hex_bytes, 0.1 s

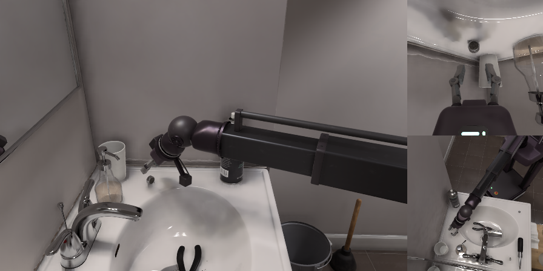R -143 501 780, -50 76 42, -65 0 -76, 37. Camera 1423, 0 46 89, 100 0 0

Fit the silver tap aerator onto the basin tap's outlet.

8387F986F7FF91F80377D
